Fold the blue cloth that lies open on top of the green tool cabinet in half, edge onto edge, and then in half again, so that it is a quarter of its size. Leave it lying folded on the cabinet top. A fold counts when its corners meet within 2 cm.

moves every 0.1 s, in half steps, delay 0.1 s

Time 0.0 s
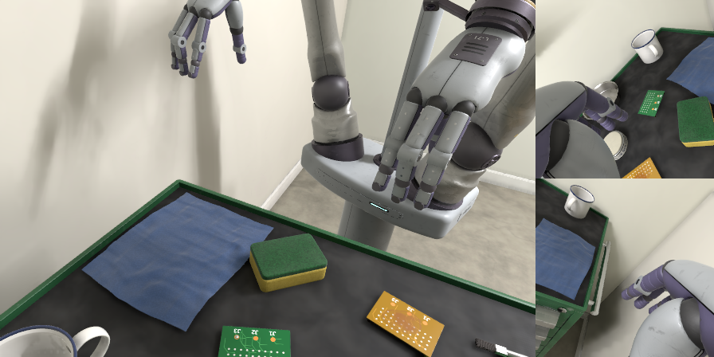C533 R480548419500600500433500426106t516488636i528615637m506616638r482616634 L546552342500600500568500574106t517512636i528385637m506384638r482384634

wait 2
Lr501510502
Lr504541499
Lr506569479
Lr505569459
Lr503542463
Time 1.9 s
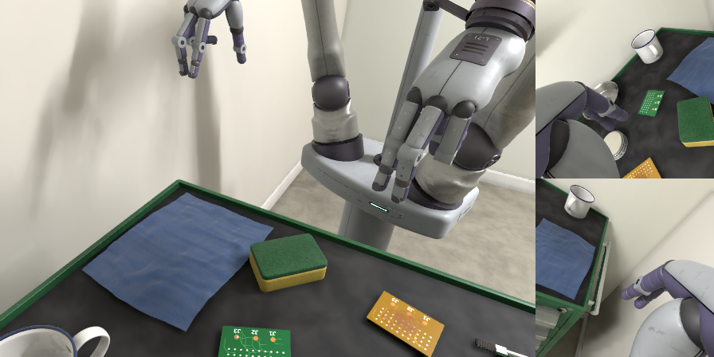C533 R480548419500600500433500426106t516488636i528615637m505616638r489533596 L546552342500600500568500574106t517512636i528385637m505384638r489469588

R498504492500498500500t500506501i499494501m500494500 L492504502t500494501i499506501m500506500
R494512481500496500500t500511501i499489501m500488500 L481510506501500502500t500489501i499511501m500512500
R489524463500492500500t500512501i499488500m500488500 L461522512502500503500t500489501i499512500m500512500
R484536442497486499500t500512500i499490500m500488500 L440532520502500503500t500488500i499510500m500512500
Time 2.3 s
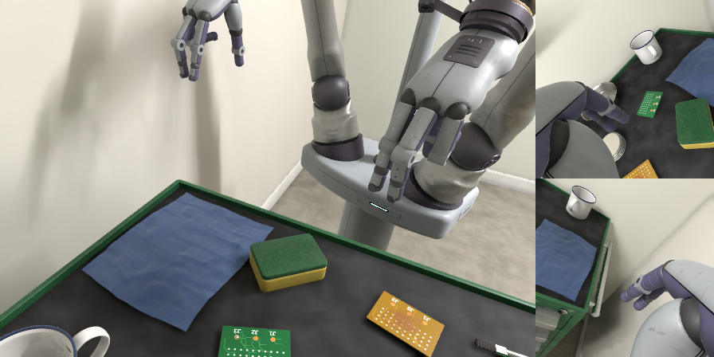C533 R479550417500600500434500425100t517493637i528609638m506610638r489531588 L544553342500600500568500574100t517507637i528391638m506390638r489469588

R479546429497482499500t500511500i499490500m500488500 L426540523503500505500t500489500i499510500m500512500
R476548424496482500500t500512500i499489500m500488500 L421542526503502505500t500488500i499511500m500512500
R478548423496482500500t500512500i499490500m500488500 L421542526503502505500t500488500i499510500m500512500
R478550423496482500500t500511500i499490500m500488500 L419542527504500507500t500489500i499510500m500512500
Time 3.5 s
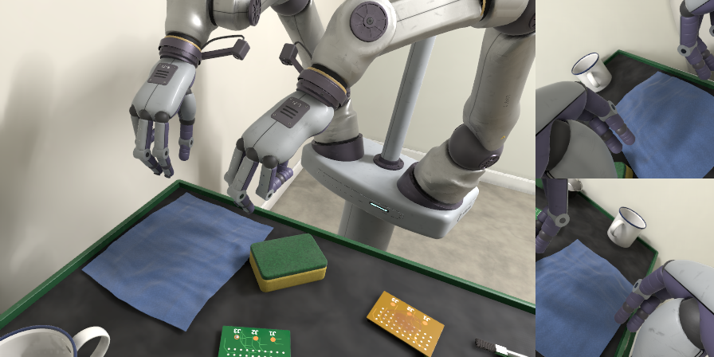C533 R468576375502600496464497407036t517525637i525577637m506578638r489530588 L501576356490599507568502573039t517477637i525422638m506421638r489469588

R500500500m500502501 L500500500i500498500m500499500r500499501
hold
hold
R497502495 L497502495
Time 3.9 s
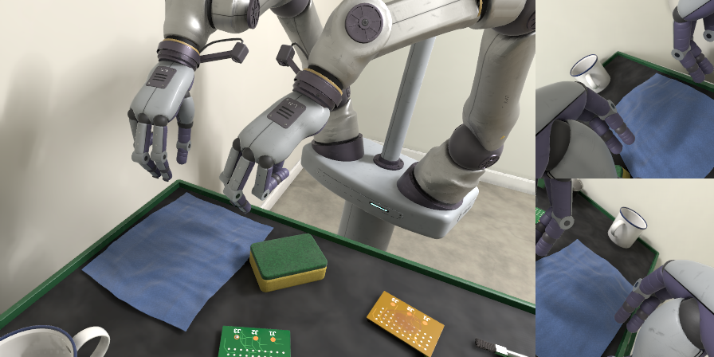C533 R467576375502600495464496407037t516525637i525578638m506578638r489530588 L500576357489599507568502573037t517475637i525421638m506422638r489469588

R494504490 L494506490
R488514479 L487514477500498500500
R483522469 L482520467500496500500
R478528460 L480530461500496500500
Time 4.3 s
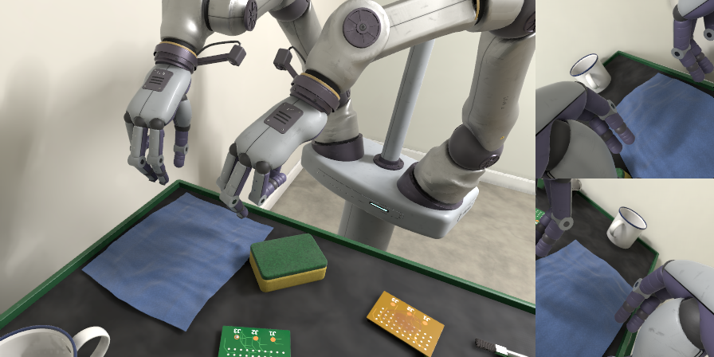C533 R466577372502600495464496407037t516525637i525579638m505578638r489530589 L499578354489599506568503573037t517475637i525421638m505422638r489469588

R479528459502500499500 L479532459500496500500
R480536461 L479536462500496500500
R482538467 L482538467
R484538472 L484538472500498500500
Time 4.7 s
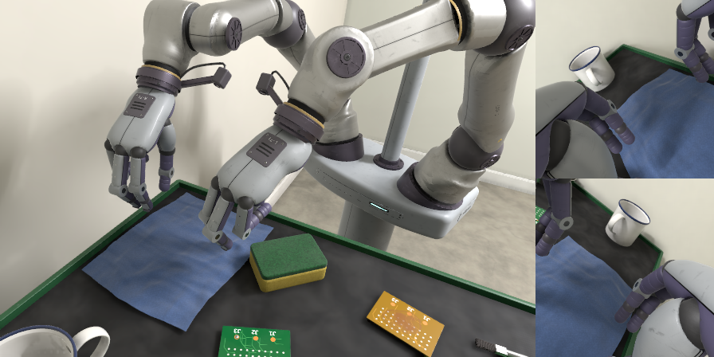C533 R461584364502600497464498407037t516525637i525579638m506578638r489530589 L494585345490599507566502575037t517475637i525421638m505422638r489469588

R488538479 L487538477
R492534486500500500500 L492534486498498501500
R496526493 L496528493
R498520497 L498520497
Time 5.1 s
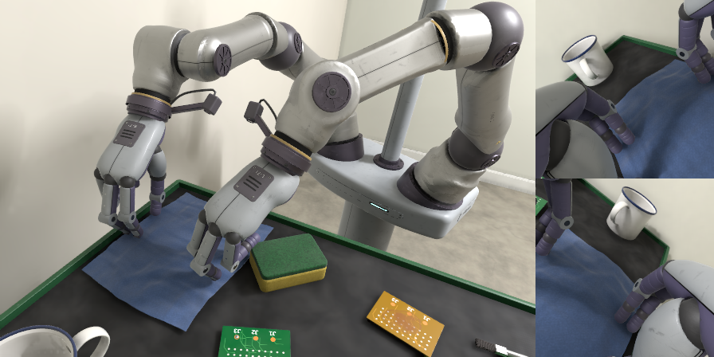C533 R459592359502600497464498407037t516525637i525579638m506578638r489530589 L491593340490599506565502576037t517475637i525421638m505422638r489469588

R499514498 L499512498
R499516498 L500512500
L500512500
hold
hold
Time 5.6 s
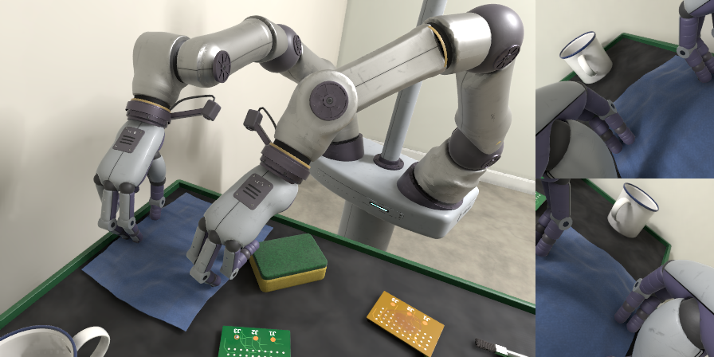C533 R459594359502600496463498407037t517525637i525579638m506578638r489530589 L491595340489599506565502576038t517476637i525421638m506422637r489469588

R500512500502500499500t499504500i500498500m500496500 L500510500t500497500i500502500m500503500
R500510500503500498500t500505500i500496500m500495500 L501508502t500495500i500504500m500504500
R502510499t500505500m500495500
Rt500505500i500496500m500495500 Lt500496500i500504500m500504500
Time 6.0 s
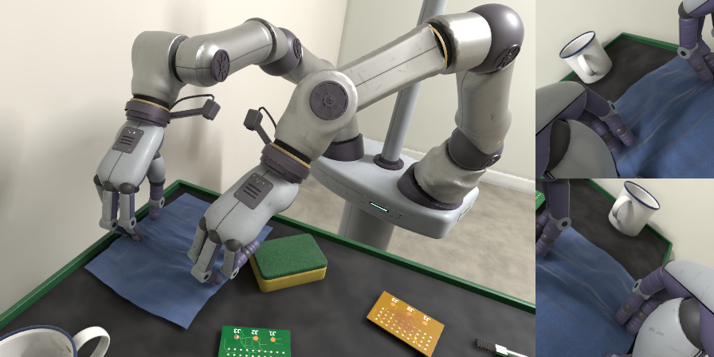C533 R459594359503600498463499407031t517528637i525576637m506574638r489530589 L491595340489599506565502576032t517473637i525424638m506424637r489469588

Ri500496500m500496500 Lt500496500i500504500m500504500
Rt500504500m500496500 Lt500496500i500504500m500504500
Rt500504500i500496500m500496500 Lt500496500i500504500m500504500
Rt500504500i500496500m500496500 Lt500496500i500504500m500504500
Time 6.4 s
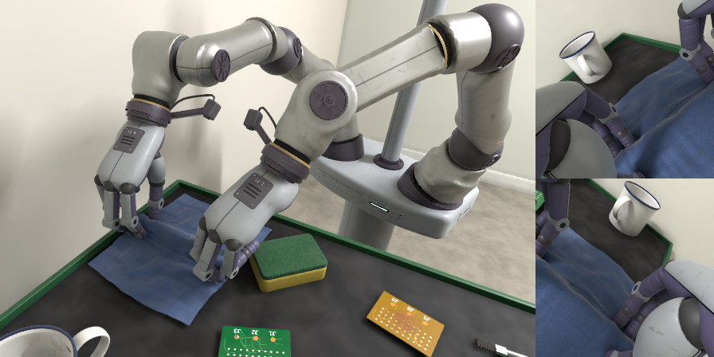C533 R459594359503600498463499407022t517531637i524572637m506569637r489530589 L491595340489599506565502576024t517469637i524429638m505429637r489469588

Rt500505500m500496500 Lt499496500i500504500m500504500
Rt500505500i500496500m500496500 Lt499496500i500504500m500504500
Rt500505500i500496500m500496500 Lt499496500i500504500m500504500
Rt500505500m500496500 Lt500496500i500504500m500504500
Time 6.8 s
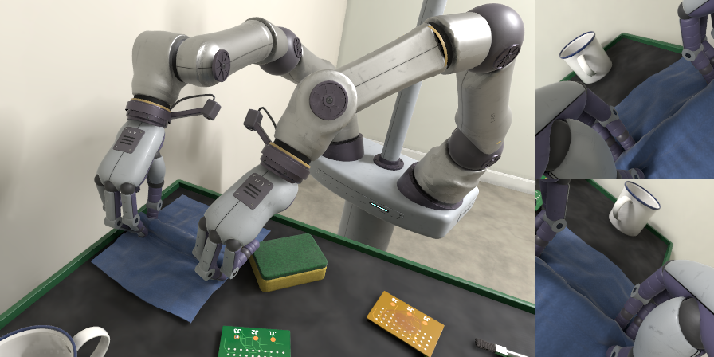C533 R459594359503600498463499407013t517536637i524567637m506564637r489530589 L491595340489599506565503576015t517465637i524434638m506434637r489469588

Rt500505500i500496500m500496500 Lt500496500i500504500m500504501
Rt500505500i500496501m500496501 Lt500496500i500504500m500504501
Rt500505500m500496501 Lt500496500i500504500m500504500
Rt500505500i500495500m500496500 Lt500496500i500504500m500504500
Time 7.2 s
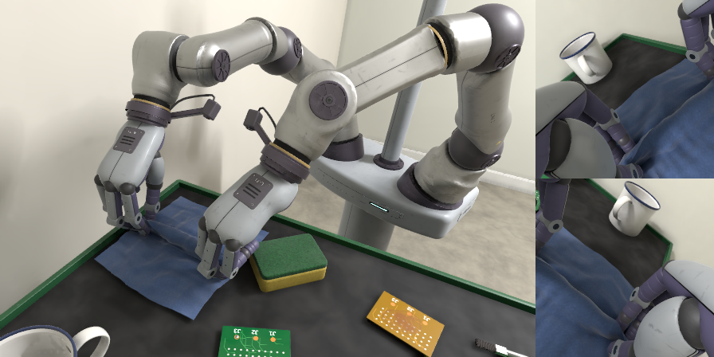C533 R459594359503600498463499407001t517542637i523562638m506558638r489530589 L491595340489599506565503576004t517460637i523439638m506439637r489469588

Rt500505500i499493500m500495500 Lt500496500i500504500m500504500
Rt500506499i499493499m500495500 Lt499496500i500505500m500504501
Rt500501499i499492498m500500499 Lt499495500i500505500m500504501
Rt500508497i500494498m500497498r500500498 Lt500494499i499506499m500504500
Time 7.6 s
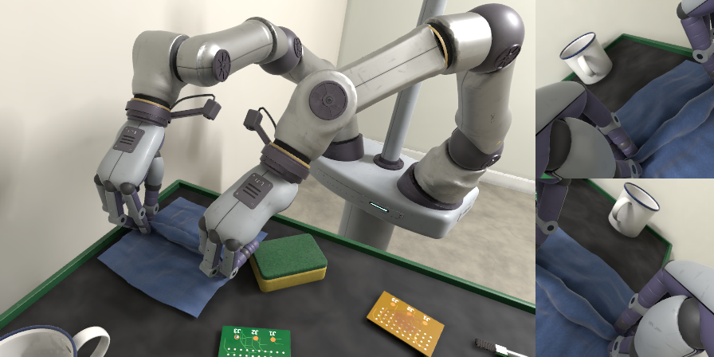C533 R459593359503600497463498407000t517542638i523559639m506556639r489530589 L491595340489599506565503576000t517458637i523442639m505443638r489469588

Rt500509497r500499496 Lt500496499i500503499m500501500
R498510501r500498495 Lt500492497i500506498m500503498r500501497
R498504501500500500500r500499495 L503504501r500502495
R498498501497498502500r500499496 L503496501500498500500t500492498
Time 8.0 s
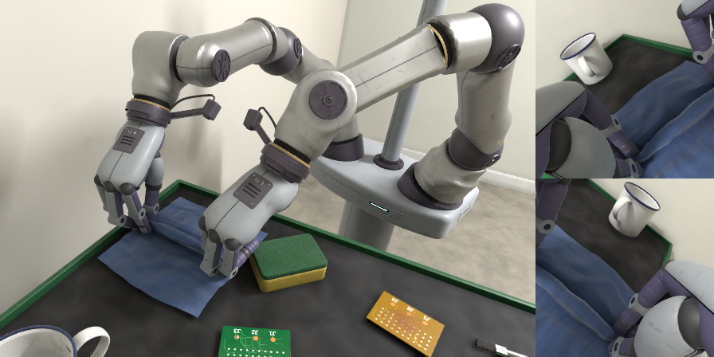C533 R459594359503600497463499407000t516542637i523558639m506557638r489529584 L491595340489599505565503576000t517458638i523442639m506443638r489470587

R497484499493498504500r500500496 L502482499498498501500m500503499r500501495
R495466496489498504500r500500497 L500466496497498502500r500501496
R495452491482498505500 L498454492493496504500r500500496
R494446490479498507500r500500498 L494448490491496505500
